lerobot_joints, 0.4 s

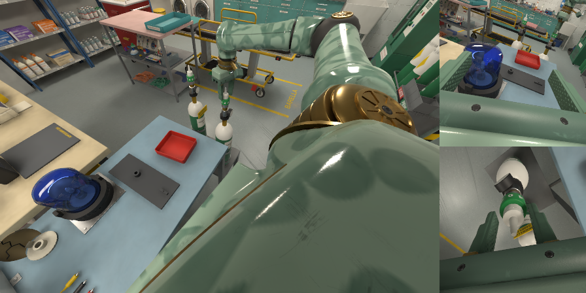R joints 108 78 -114 92 122 -96 53, 418 -507 184, 0 1 -100, 20 98 1, 44. L joints -2 50 5 107 149 -67 123, 426 266 238, 41 -91 -7, -91 -42 4, 110. Torso joints 411. Base. Camera 88 -56 577, 36 -45 -82, -78 -63 0
{"right_j1.pos": 108.2, "right_j2.pos": 78.3, "right_j3.pos": -113.9, "right_j4.pos": 91.7, "right_j5.pos": 122.1, "right_j6.pos": -95.9, "right_j7.pos": 52.8, "right_grip.pos": 40, "left_j1.pos": -2.2, "left_j2.pos": 49.8, "left_j3.pos": 5.0, "left_j4.pos": 106.8, "left_j5.pos": 148.6, "left_j6.pos": -67.0, "left_j7.pos": 123.2, "left_grip.pos": 100, "t1.pos": 410.9, "forward.pos": 0.0, "left.pos": 0.0, "turn_left.pos": 0.0}

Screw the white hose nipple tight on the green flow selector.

{"right_j1.pos": 106.2, "right_j2.pos": 78.6, "right_j3.pos": -111.4, "right_j4.pos": 92.0, "right_j5.pos": 121.5, "right_j6.pos": -96.3, "right_j7.pos": 3.0, "right_grip.pos": 40, "left_j1.pos": -2.2, "left_j2.pos": 49.8, "left_j3.pos": 5.0, "left_j4.pos": 106.8, "left_j5.pos": 148.6, "left_j6.pos": -67.0, "left_j7.pos": 123.2, "left_grip.pos": 100, "t1.pos": 411.0, "forward.pos": 0.0, "left.pos": 0.0, "turn_left.pos": 0.0}
